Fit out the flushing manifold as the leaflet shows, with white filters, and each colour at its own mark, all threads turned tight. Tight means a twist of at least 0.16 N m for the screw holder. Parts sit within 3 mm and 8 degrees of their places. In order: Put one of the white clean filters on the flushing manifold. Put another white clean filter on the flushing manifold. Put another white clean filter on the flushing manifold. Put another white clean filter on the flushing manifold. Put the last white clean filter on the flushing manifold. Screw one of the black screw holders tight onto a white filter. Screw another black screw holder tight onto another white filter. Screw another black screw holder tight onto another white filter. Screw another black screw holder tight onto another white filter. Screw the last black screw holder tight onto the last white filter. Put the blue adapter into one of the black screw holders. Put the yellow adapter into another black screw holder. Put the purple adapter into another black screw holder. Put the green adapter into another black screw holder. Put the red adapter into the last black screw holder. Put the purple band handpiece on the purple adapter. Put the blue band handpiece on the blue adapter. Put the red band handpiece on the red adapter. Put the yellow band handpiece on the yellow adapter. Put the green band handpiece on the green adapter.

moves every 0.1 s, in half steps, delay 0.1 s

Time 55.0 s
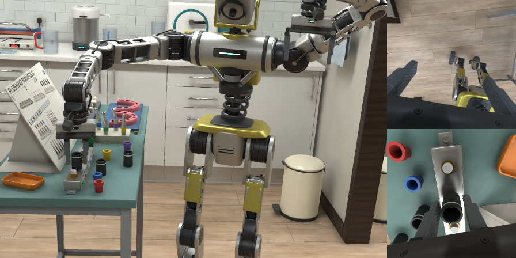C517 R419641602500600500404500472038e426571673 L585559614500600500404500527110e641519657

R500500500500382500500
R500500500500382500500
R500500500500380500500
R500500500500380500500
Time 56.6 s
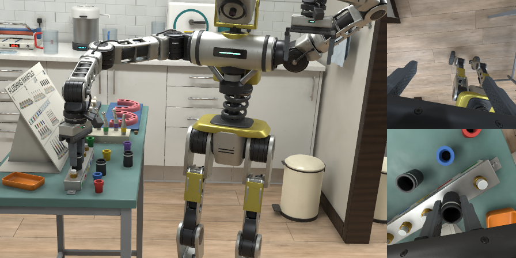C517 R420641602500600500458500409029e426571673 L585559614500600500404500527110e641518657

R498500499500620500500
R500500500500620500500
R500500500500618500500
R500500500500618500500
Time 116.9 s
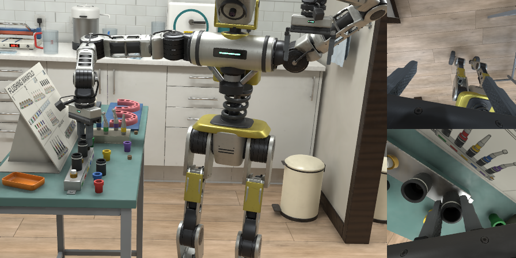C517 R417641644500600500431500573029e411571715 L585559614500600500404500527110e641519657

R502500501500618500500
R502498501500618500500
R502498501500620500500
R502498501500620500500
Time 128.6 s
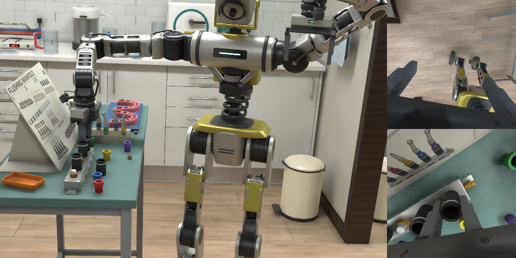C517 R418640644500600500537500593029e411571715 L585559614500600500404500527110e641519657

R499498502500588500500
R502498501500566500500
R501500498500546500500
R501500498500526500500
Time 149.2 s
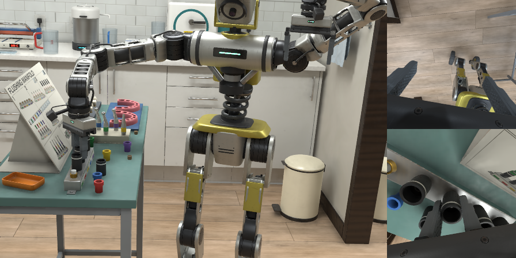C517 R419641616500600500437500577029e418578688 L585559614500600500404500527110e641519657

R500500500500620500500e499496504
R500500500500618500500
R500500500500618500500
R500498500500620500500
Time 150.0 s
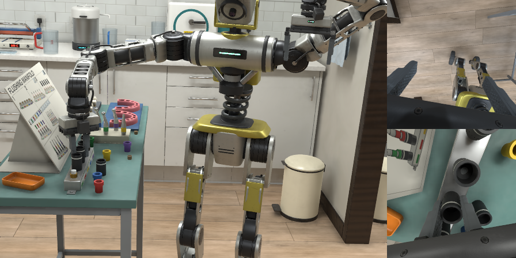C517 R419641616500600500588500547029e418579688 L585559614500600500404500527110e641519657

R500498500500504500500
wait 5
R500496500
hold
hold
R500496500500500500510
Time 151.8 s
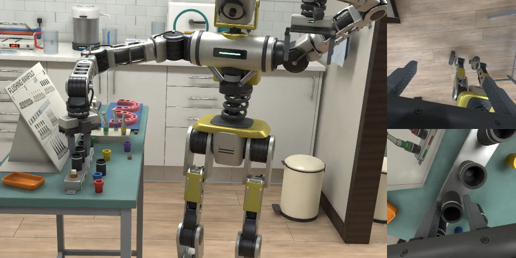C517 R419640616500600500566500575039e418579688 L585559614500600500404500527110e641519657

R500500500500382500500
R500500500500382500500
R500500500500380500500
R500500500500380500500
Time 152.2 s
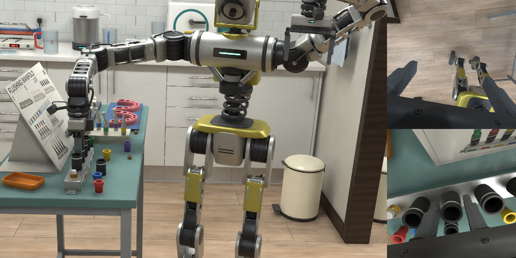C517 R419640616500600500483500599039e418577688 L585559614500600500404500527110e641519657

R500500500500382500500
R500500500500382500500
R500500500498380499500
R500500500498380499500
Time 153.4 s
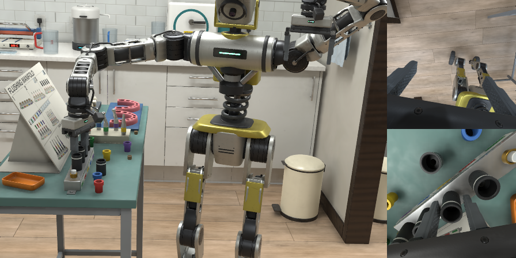C517 R419641616500600500471500404039e418576688 L585559614500600500404500527110e641519657

R500500500500382500500
R500500500500408500461
R500500500500456500500
R500500500500488500500
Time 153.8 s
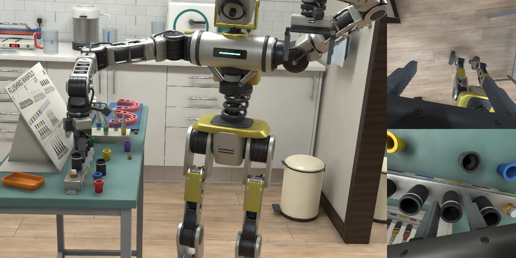C517 R419641616500600500550500414030e418576688 L585559614500600500404500527110e641519657

R500500500
R500500500500528500500
R500500500500574500500
R500500500500608500500e500494497
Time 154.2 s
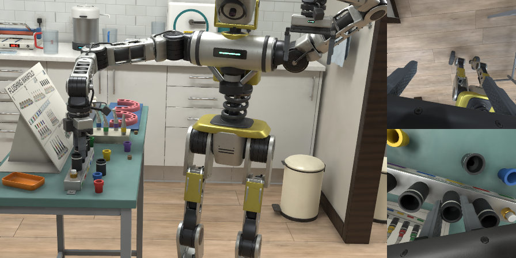C517 R419641616500600500548500412029e418576688 L585559614500600500404500527110e641519657

R500500500500618500500
R500500500500618500500
R500500500500618500500
R500500500500620500500
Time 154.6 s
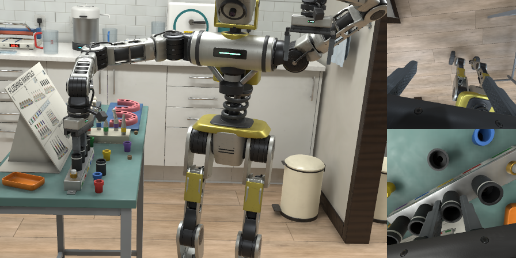C517 R419641616500600500467500406029e418576688 L585559614500600500404500527110e641519657

R500500500500620500500
R500500500500620500500
R500500500500620500500
R500500500498618499500
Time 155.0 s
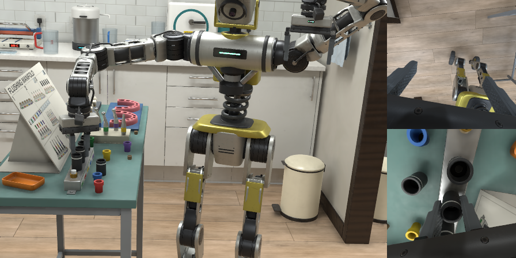C517 R419641616500600500405500467029e418577688 L585559614500600500404500527110e641519657

R500500500498618499500
R500498500500620500500e500498500
R500498500500620500500
R500498500500620500500
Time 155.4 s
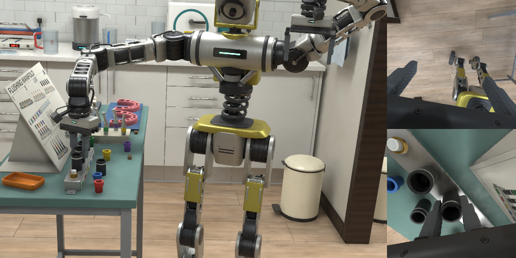C517 R419641616500600500415500553029e418577688 L585559614500600500404500527110e641519657

R500498500500618500500
R500498500500618500500
R500498500500620500500e500496497
R500498500500620500500
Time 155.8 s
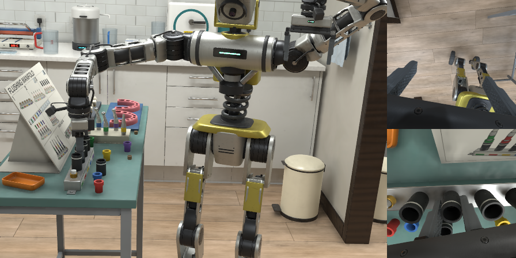C517 R419641616500600500488500599029e418578688 L585559614500600500404500527110e641519657

R500498500500620500500
R500498500500618500500
R500498500500618500500
R500498500500592500500
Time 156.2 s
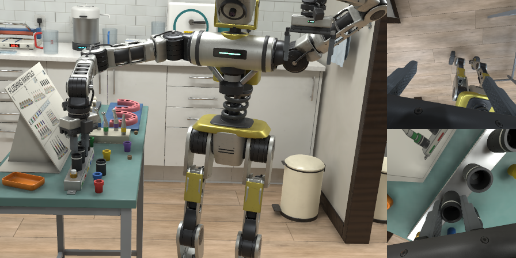C517 R419641616500600500570500571029e418578688 L585559614500600500404500527110e641519657

R500498500500546500500
hold
hold
R500498500500500500510
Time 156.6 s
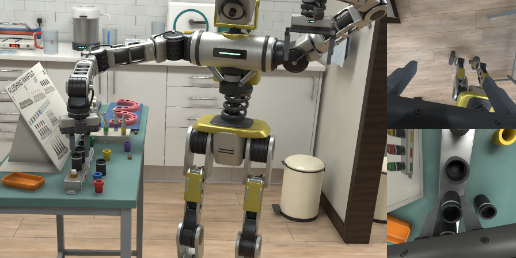C517 R419641616500600500593500536029e418579688 L585559614500600500404500527110e641519657

R500498500500500500509
hold
hold
R500500500500492500500
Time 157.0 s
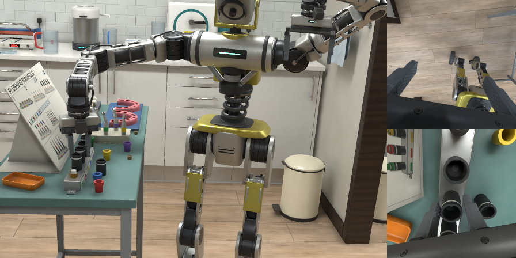C517 R419640616500600500593500536038e418579688 L585559614500600500404500527110e641519657

R500500500500450500500
R500500500500406500500
R500500500500386500500
R500500500500382500500
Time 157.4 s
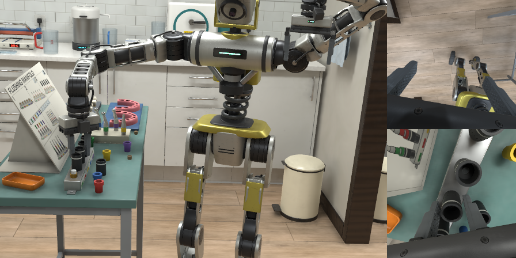C517 R419640616500600500575500567038e418578688 L585559614500600500404500527110e641519657

R500500500500382500500
R500500500500382500500e499490502
R500500500500382500500
R500500500500382500500
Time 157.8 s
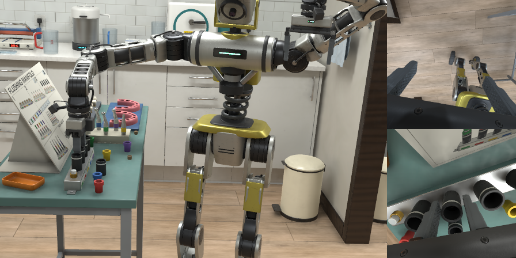C517 R419640616500600500495500600038e418578688 L585559614500600500404500527110e641519657

R500500500500382500500
R500500500500382500500
R500500500500382500500
R500500500498382499500
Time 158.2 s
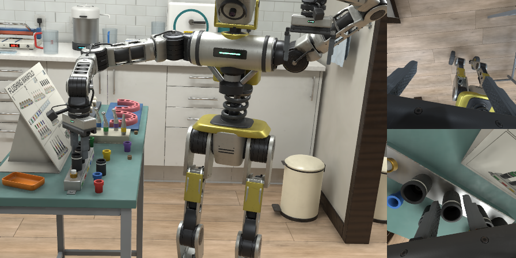C517 R419640616500600500420500560038e418577688 L585559614500600500404500527110e641519657

R500500500498382499500
R500500500500382500500
R500500500500382500500
R500500500500382500500
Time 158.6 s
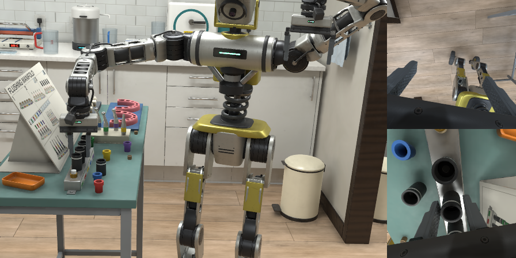C517 R419640616500600500403500475038e418577688 L585559614500600500404500527110e641519657

R500500500500382500500e499492504
R500500500500390500462
R500500500500430500500
hold
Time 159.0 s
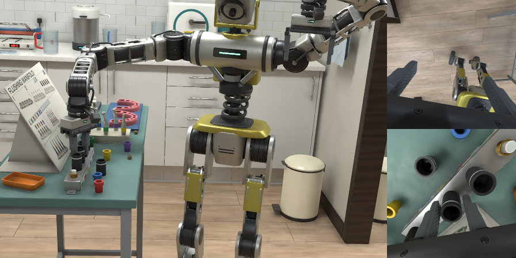C517 R419640616500600500456500410029e418576688 L585559614500600500404500527110e641519657

R500500500500496500500
R500500500500508500500
R500500500500550500500
R500500500500594500500
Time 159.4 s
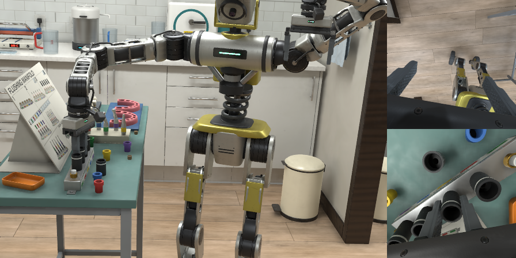C517 R419640616500600500464500407029e418576688 L585559614500600500404500527110e641519657

R500500500500614500500
R500500500500618500500
R500500500500618500500
R500500500500618500500
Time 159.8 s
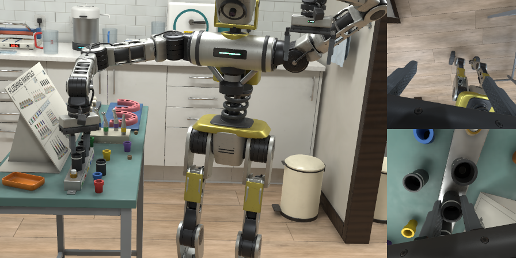C517 R419640616500600500409500459029e418577688 L585559614500600500404500527110e641519657

R500500500500620500500e500496497
R500500500500620500500
R500500500500618500500
R500500500500618500500
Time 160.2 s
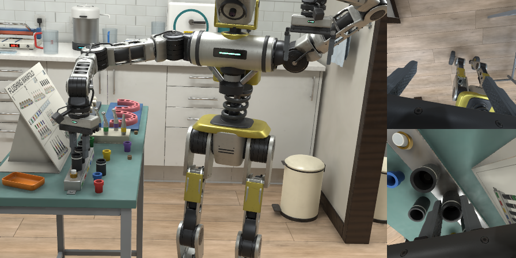C517 R419641616500600500411500545029e418577688 L585559614500600500404500527110e641519657

R500500500500618500500
R500500500500618500500
R500500500500618500500
R500500500500620500500
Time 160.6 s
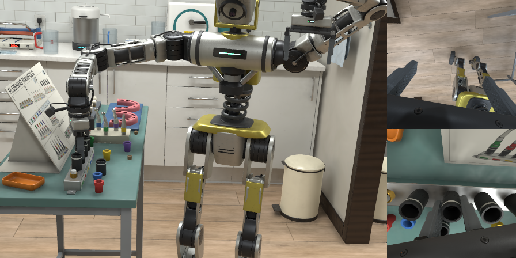C517 R419641616500600500479500598029e418578688 L585559614500600500404500527110e641519657

R500500500500620500500
R500500500500616500500e500498500
R500498500500602500500
R500498500500586500500
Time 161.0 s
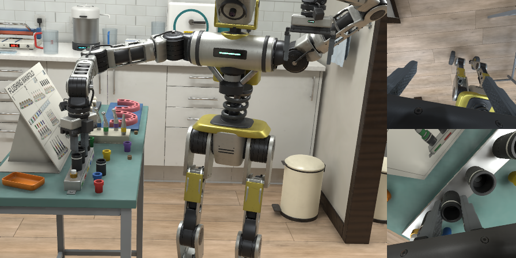C517 R419641616500600500562500579029e418578688 L585559614500600500404500527110e641519657

R500498500500566500500
R500498500500546500500
R500500500500524500500
hold
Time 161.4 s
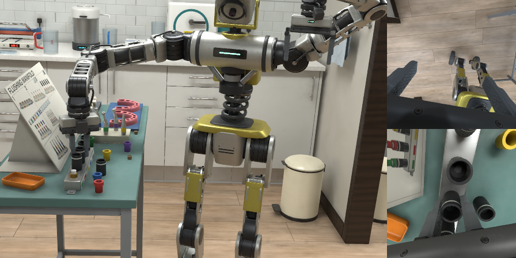C517 R419641616500600500592500539029e418578688 L585559614500600500404500527110e641519657

hold
hold
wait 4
R500502500500504500511
hold
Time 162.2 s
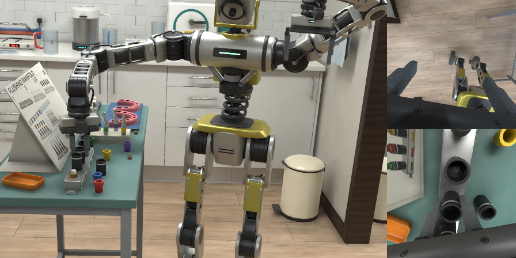C517 R419641616500600500593500538031e418579688 L585559614500600500404500527110e641519657

hold
hold
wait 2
R500476500
R500454500500498500500
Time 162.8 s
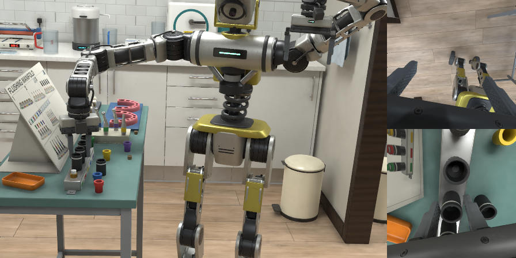C517 R419641616500600500593500536040e418579688 L585559614500600500404500527110e641519657

R505446504500488500500
R511450515500472500488
R520454528500446500500
R528458541500424500500
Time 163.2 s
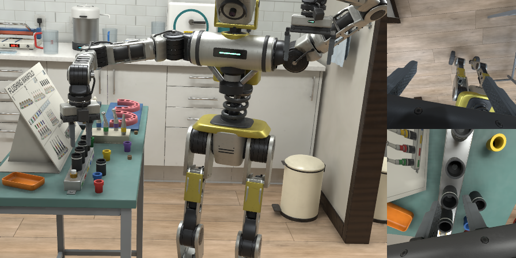C517 R420630618500600500589500545027e417575690 L585559614500600500404500527110e641519657

R533462545500414500500
R533468545501410498500
R531472546501408498500e488482538
R531476546500410500500
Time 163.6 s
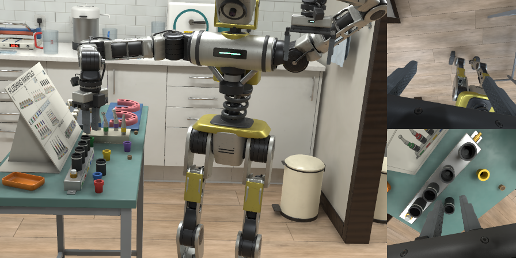C517 R427622627500600500546500589028e414572698 L585559614500600500404500527110e641519657

R534482546500412500500
R531488543500416500500
R523498534503434500500
R516506522503456500500
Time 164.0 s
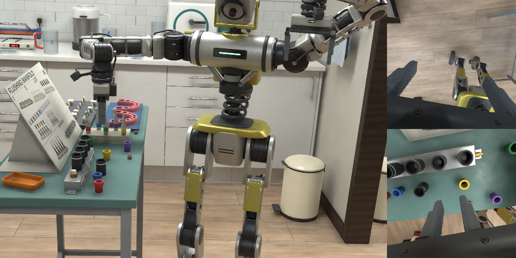C517 R434618637500600499481501598028e412570706 L585559614500600500404500527110e641519657

R509508511500478500500
hold
hold
hold
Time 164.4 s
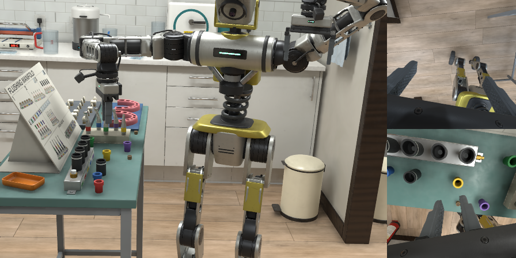C517 R436619640500600500461500592028e412570708 L585559614500600500404500527110e641519657

hold
B504500503
B512500509
B522500517
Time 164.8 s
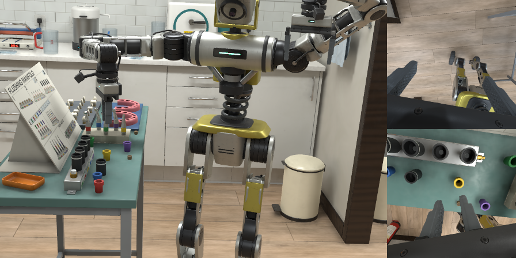C517 R436619638500600499461500592028e412570707 L585559614500600500404500527110e641519656

B531501523
B538501529
R500500497 B545501534
B551502540
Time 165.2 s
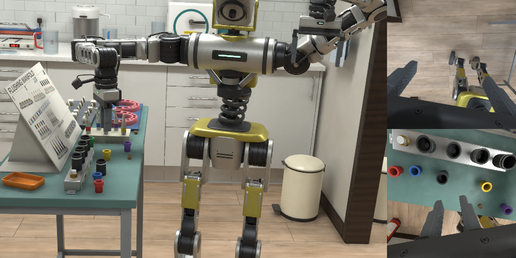C517 R439619616500600499454500589028e410570686 L590559603500600500402500519110e642519651

L501500498 B557503544
R503500497 B562503548
B565503550
R501500498500498500500 B568503552
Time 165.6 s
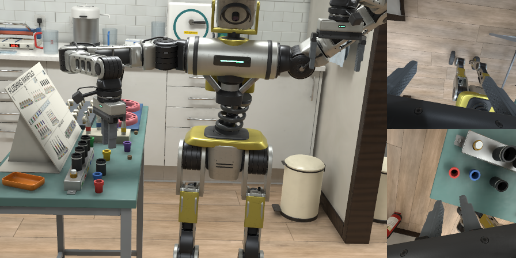C517 R448619578500600500442500582028e409570645 L599559585500600500400500506110e644519641

B569503553
B569503554
B568504553
B567504552
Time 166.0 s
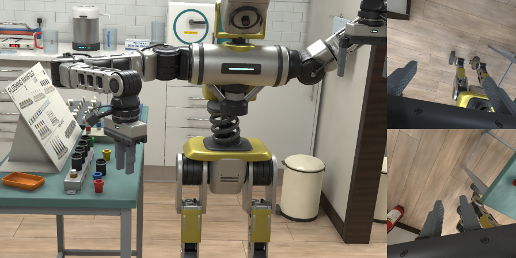C517 R465619534500600500429500571028e416570594 L613559566500600500401500489110e649519629

B564503549
B559502546
R499500502 L499500502 B553502542
B548502537
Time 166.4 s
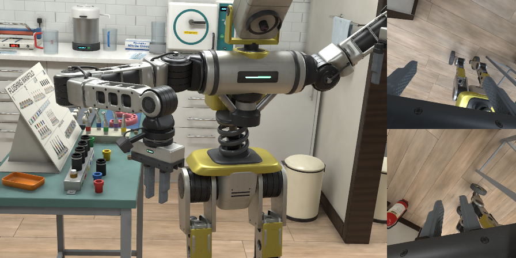C517 R487619498500600500420500560028e430570549 L629559551500600500403500475110e655519618

B541501531
R499500502 B533501526
B525500520
B517500513
